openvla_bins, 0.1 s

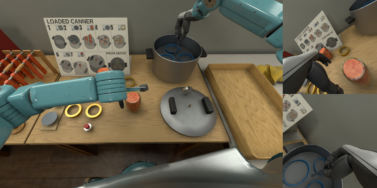R 192 -286 571, 0 54 84, -28 -81 52, 11, tips 15 31 124, 24 57 125, 6 57 125. L -100 10 488, 0 56 83, 44 74 -51, 83, tips 15 3 125, 24 -95 126, 6 -95 125. Base. Camera 1322, 0 -57 -82

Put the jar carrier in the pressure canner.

128 134 137 128 128 128 0 128 128 128 128 128 128 128 128 128 110 132 127 128 120 116 221 128 128 128 128 128 128 128 128 128 128 128 128
